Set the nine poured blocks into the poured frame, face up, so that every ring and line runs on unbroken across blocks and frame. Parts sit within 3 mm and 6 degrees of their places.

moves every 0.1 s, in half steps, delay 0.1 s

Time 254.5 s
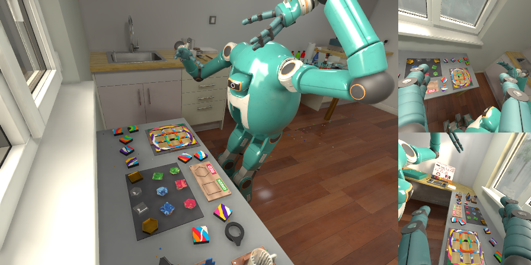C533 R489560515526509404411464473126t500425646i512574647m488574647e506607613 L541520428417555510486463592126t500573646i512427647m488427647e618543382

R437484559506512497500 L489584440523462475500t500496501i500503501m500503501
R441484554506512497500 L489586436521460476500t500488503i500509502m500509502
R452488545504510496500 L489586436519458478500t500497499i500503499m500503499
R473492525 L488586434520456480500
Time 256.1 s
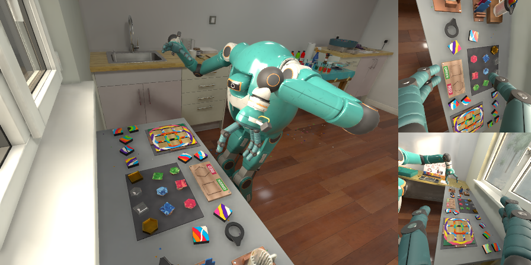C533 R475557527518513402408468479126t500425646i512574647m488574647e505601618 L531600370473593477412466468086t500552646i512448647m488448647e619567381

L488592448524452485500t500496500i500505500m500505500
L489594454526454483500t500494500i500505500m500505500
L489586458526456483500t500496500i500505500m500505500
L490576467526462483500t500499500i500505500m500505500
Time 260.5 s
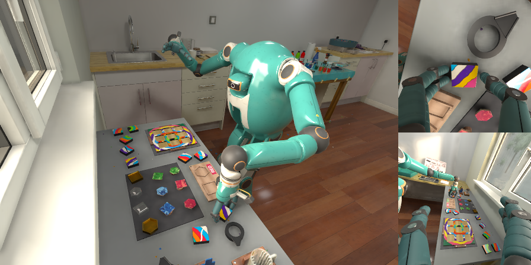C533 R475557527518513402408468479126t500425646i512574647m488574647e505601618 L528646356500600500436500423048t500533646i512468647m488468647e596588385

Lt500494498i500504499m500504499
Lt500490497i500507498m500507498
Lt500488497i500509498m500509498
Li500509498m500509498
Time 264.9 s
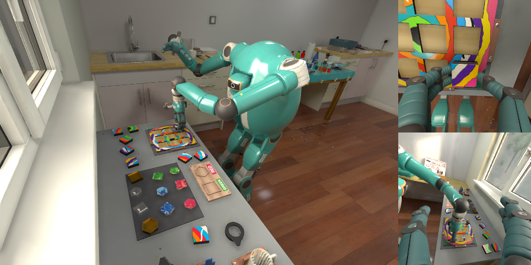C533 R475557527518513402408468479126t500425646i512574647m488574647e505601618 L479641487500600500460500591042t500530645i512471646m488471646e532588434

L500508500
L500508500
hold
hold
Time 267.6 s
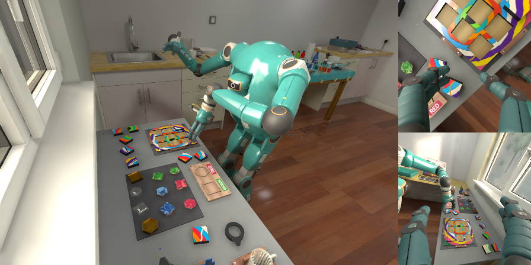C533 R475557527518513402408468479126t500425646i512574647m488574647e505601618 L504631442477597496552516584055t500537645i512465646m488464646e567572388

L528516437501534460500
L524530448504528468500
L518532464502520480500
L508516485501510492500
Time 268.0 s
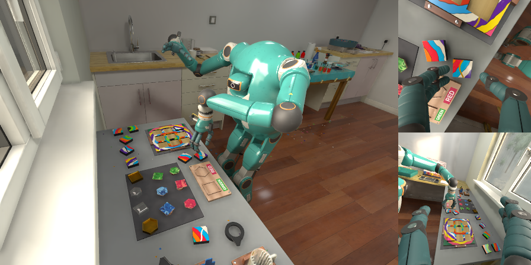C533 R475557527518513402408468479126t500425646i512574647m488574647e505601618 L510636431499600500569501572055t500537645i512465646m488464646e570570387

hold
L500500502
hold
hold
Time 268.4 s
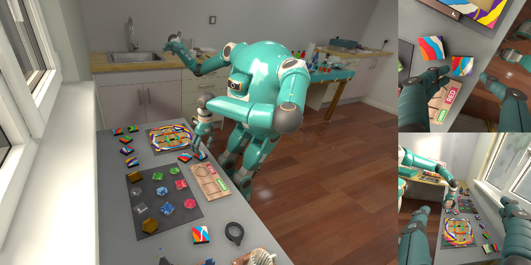C533 R475557527518513402408468479126t500425646i512574647m488574647e505601618 L511637430501600500571500570055t500537645i512465646m488464646e570570386

L496508500
L492518499
L492524499500500502500
L494524499
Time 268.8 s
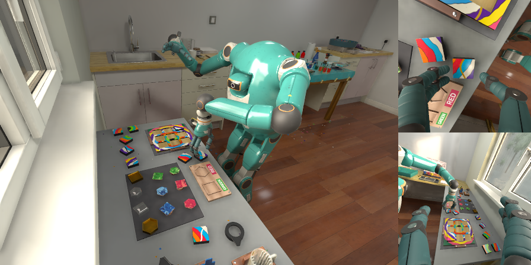C533 R475557527518513402408468479126t500425646i512574647m488574647e505601618 L510640430501600500571500570055t500537645i512465646m488464646e569571387

L496522502
L498518502t500496500i500504500m500504500
L500514500t500495500m500510500
L500510500i500504500
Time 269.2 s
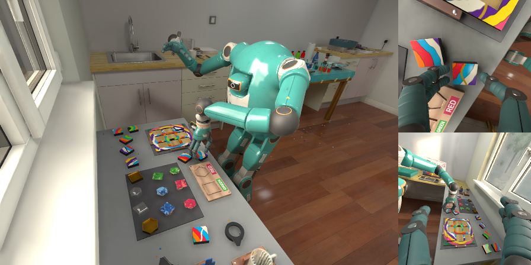C533 R475557527518513402408468479126t500425646i512574647m488574647e505601618 L509644430500600500571500570052t500535645i512466646m488465646e569574388

Lt500495500i500504500m500505500
Lt500499500i500504500m500500501
Li500504500m500499500
Lt500501500i500504500
Lt500496499i500502500m500504499
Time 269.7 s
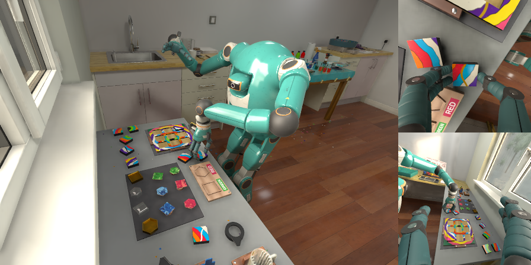C533 R475557527518513402408468479126t500425646i512574647m488574647e505601618 L509645430500600500571500570045t500532645i512470646m488470647e569575388

Lt500491498i500504499m500507498
L500496500t500487497i500506499m500509498
L500474500500502502500
L497450506499504506500i500508499
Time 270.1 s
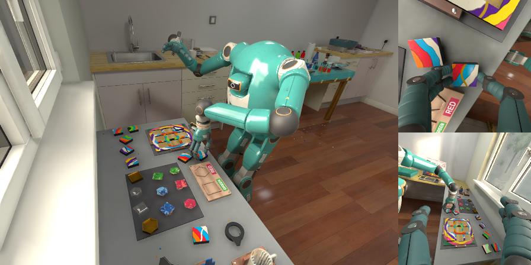C533 R475557527518513402408468479126t500425646i512574647m488574647e505601618 L509644430500600500571500570042t500531645i512471646m488472646e569574388

L487442525496510516500
L474448547493518521500i500508498m500509498
L460464570496524516500
L448482585499528506500
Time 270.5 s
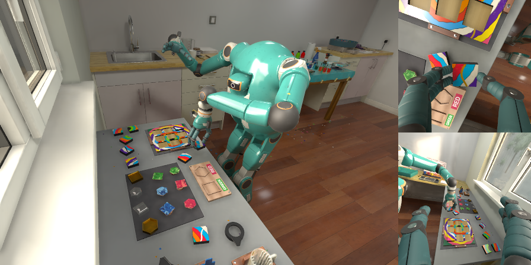C533 R475557527518513402408468479126t500425646i512574647m488574647e505601618 L503632440487599498579512560042t500531645i512471646m488472646e564570389

L444500586501530494500
L446514582502528486500
L458532564500520482500
L473542541500514484500
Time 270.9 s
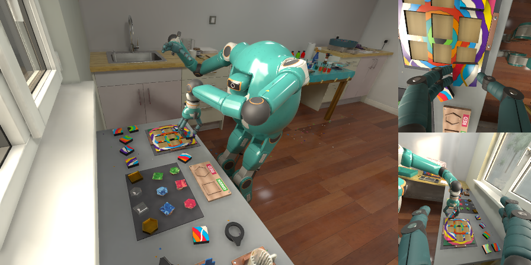C533 R475557527518513402408468479126t500425646i512574647m488574647e505601618 L493634456494600500589506545042t500531645i512471646m488472646e550572400

L488530519501508490500
hold
hold
L500500500
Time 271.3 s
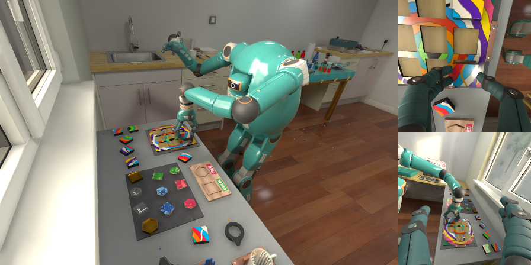C533 R475557527518513402408468479126t500425646i512574647m488574647e505601618 L490639459500600500592500540042t500531645i512471646m488472646e543575407

hold
L498504500500502500500
L498506498
L500508498500502500500
L500508500
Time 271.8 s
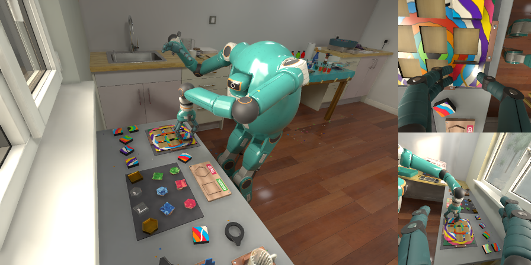C533 R475557527518513402408468479126t500425646i512574647m488574647e505601618 L490640459500600500592500539042t500531645i512471646m488472646e543575407

L498508500
L498508500
L500508500
L502508500
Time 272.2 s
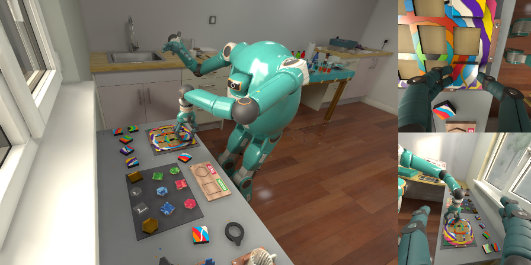C533 R475557527518513402408468479126t500425646i512574647m488574647e505601618 L490642459500600500592500539042t500531645i512471646m488472646e543576407

L500506500
L500504500
L500502500
hold
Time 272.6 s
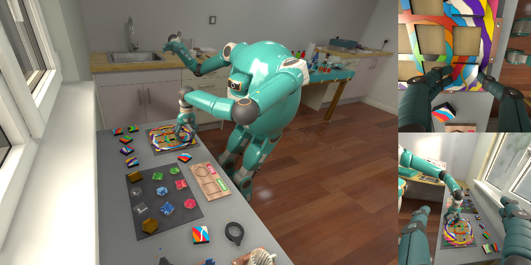C533 R475557527518513402408468479126t500425646i512574647m488574647e505601618 L490643459500600500592500539042t500531645i512471646m488472646e543577408

hold
Lt500495499i500504499m500504499
Lt500501500i500501500m500501500
Lt500502500i500499500m500498500
Lt500502500i500497500m500497500
Lt500503500i500496500m500496500
hold
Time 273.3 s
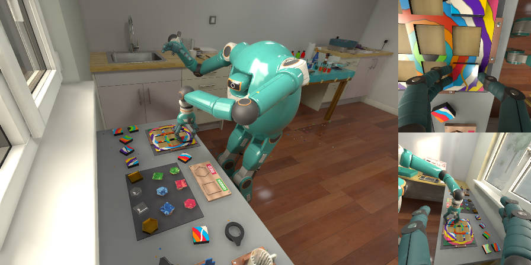C533 R475557527518513402408468479126t500425646i512574647m488574647e505601618 L490643459500600500592500539046t500533645i512469646m488470646e543577408

Lt500501500i500497500m500497500
Lt500501500
L500486498500498502500t500502500i500497500m500496500
L500464496500496504500i500497500
L502450482501490510500
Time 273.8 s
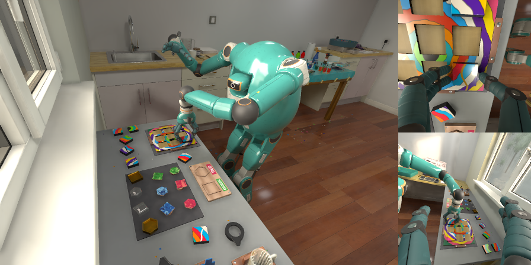C533 R475557527518513402408468479126t500425646i512574647m488574647e505601618 L490642459500600500592500539052t500535645i512466646m488466646e543576407

L507452459500480520500
L508466432500470520500
L508482412501462512500
L505496404502460500500
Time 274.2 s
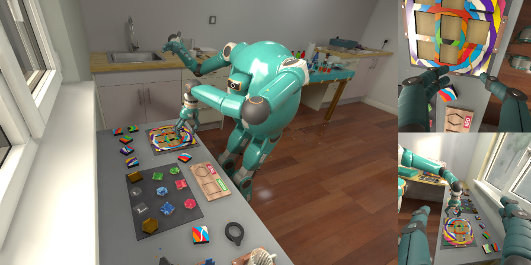C533 R475557527518513402408468479126t500425646i512574647m488574647e505601618 L491632450488599499585511552055t500537645i512464646m488464646e551571398

L503506404503462488500
L501516420504466482500
L503532440504474482500
L502532464504486486500
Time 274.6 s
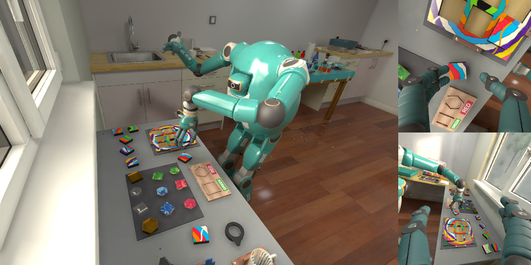C533 R475557527518513402408468479126t500425646i512574647m488574647e505601618 L492633430494600498566505575055t500537645i512464646m488464646e559570392

L500516484503494494500
hold
hold
hold
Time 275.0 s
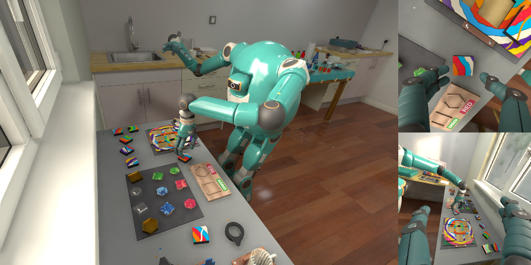C533 R475557527518513402408468479126t500425646i512574647m488574647e505601618 L493637425500600501561500579055t500537645i512464646m488464646e559572392

L496510502498500500500
L492518501498498500500
L492522503
L494524501500498500500
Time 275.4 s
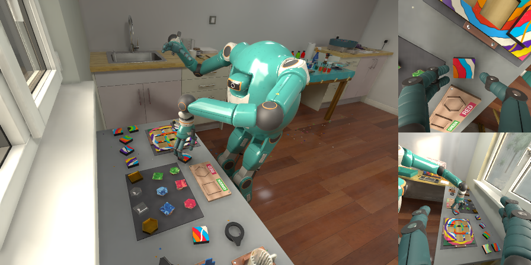C533 R475557527518513402408468479126t500425646i512574647m488574647e505601618 L491640425500600500561500580055t500537645i512464646m488464646e558573393

L496522500
L498520500t500496500i500504500m500504500
L500514500t500493500i500506500m500506500
L500510500t500496500i500503500m500503500
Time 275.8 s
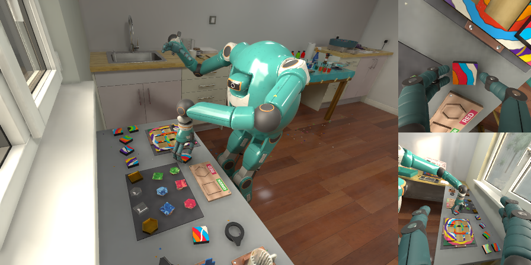C533 R475557527518513402408468479126t500425646i512574647m488574647e505601618 L491644425500600500560500580053t500535645i512465646m488465646e558575394

Lt500498500i500502500m500502500
Lt500495500i500505500m500504500
hold
Lm500505500
Lt500498500i500501500m500501500
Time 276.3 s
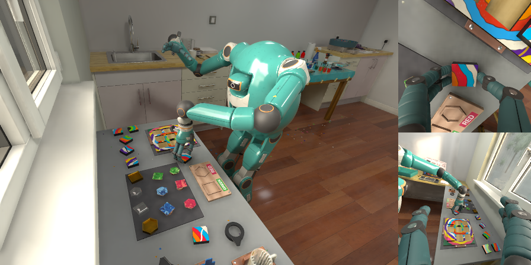C533 R475557527518513402408468479126t500425646i512574647m488574647e505601618 L491645425500600500560500580043t500531646i512470647m488470647e558576395

Lt500494498i500504499m500504499
L500496502t500489497i500508498m500507498
L500472504500502502500m500508498
L499448510497506508500t500489497i500509498m500509498
L499444530493512521500
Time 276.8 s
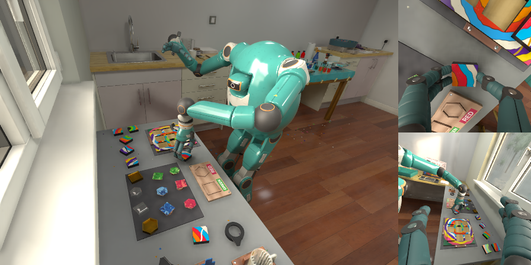C533 R475557527518513402408468479126t500425646i512574647m488574647e505601618 L491641426498600499561502579042t500529645i512470646m488470646e558575394

L499452556492516531500
L494466582495524528500
L488480599496530520500
L485492609497534510500
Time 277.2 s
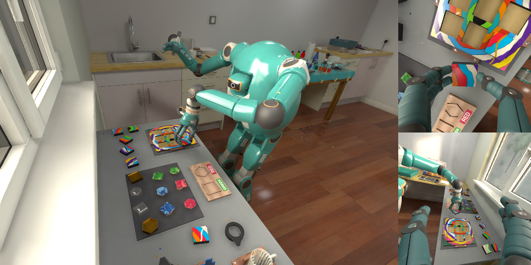C533 R475557527518513402408468479126t500425646i512574647m488574647e505601618 L489631443477597496572520566042t500529645i512470646m488470646e556571394

L485500611498536500500
L486508603500532482500
L485516591500526468500
L488530571498520468500
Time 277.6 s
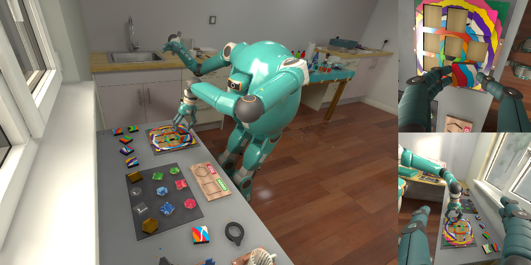C533 R475557527518513402408468479126t500425646i512574647m488574647e505601618 L485633466488599500588511547042t500529645i512470646m488470646e541573409

L490542549499516474500
L495530526500508486500
hold
hold
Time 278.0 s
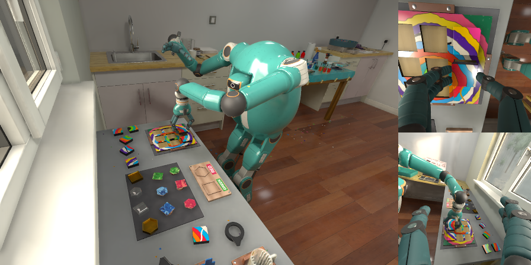C533 R474557527518513402408468479126t500425646i512574647m488574647e505601618 L484639473501600500592500540042t500529645i512470646m488470646e535575418

hold
hold
L500504500
L500506500
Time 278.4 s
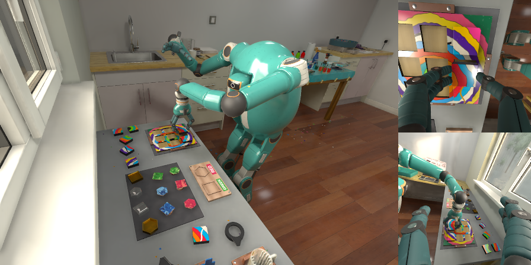C533 R475557527518513402408468479126t500425646i512574647m488574647e505601618 L484639473500600500591500540042t500529645i512470646m488470646e535575418

L500508500
L500508500
L500508500
L500508500
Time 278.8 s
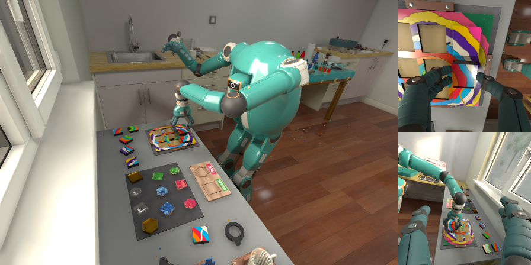C533 R475557527518513402408468479126t500425646i512574647m488574647e505601618 L484641473500600500591500540042t500529645i512470646m488470646e535576418

L500508500
L500508500
L500506500
L500504500
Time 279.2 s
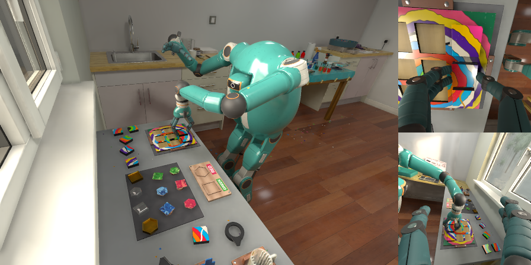C533 R475557527518513402408468479126t500425646i512574647m488574647e505601618 L484643473500600500591500540042t500529645i512470646m488470646e535577419

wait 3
Lt500494499i500505499m500504499
Lt500501500i500501500m500501500
Lt500502500i500498500m500498500
Lt500503500i500497500m500497500
Lt500503500i500496500m500496500
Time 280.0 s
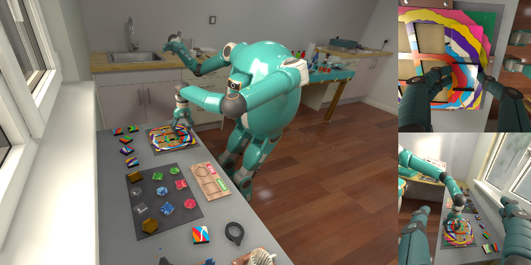C533 R475557527518513402408468479126t500425646i512574647m488574647e505601618 L484643473500600500591500540045t500532645i512469646m488469646e535577419

hold
Lt500502500
Lt500502500
L500486496500496500500t500505500i500496500m500496500
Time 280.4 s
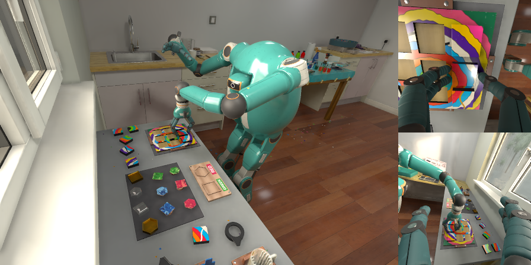C533 R475557527518513402408468479126t500425646i512574647m488574647e505601618 L484643473500600500591500540051t500534645i512466646m488466646e535577419

L503462492500490502500
L509448479501478510500
L515454459504466521500
L521468442506458531500
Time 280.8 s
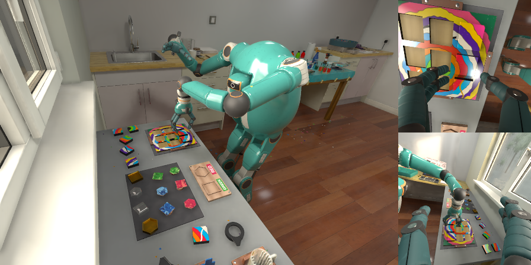C533 R474557527518513402408468479126t500425646i512574647m488574647e505601618 L485635470494600500586505551058t500538645i512463646m488463646e536574415

L524478436506454537500e574510422
L524486436508452537500
L524494436510448535500
L522494434514444532500
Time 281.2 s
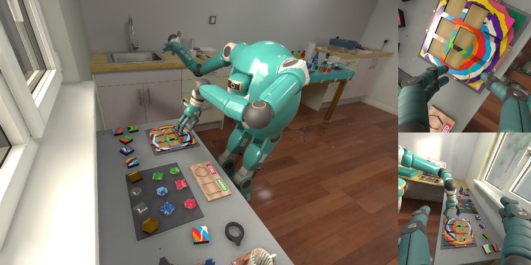C533 R475557527518513402408468479126t500425646i512574647m488574647e505602618 L491630454464593498553522581059t500539645i512463646m488463646e556576395

L522496430517440526500
L522496428520436516500
L521496426523434509500
L521496424524432505500
